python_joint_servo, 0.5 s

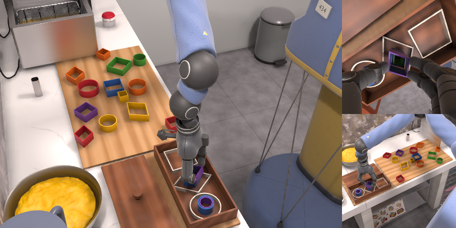R joints 110 2 -121 90 -61 28 -50, 730 129 85, -14 -1 -99, -68 -73 11, 37, tips 0 -31 177, 15 29 178, -15 28 178. Torso joints 641. Base. Camera 1139 752 958, -35 -66 -67, -88 47 0
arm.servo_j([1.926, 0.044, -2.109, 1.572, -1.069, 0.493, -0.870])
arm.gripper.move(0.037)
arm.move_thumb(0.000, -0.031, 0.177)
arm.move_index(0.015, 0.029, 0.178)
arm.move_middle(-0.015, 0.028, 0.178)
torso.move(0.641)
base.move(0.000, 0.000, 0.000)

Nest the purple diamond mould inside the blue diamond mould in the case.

arm.servo_j([1.921, 0.041, -2.113, 1.651, -1.047, 0.331, -0.788])
arm.gripper.move(0.022)
arm.move_thumb(0.000, -0.027, 0.176)
arm.move_index(0.015, 0.025, 0.177)
arm.move_middle(-0.015, 0.024, 0.177)
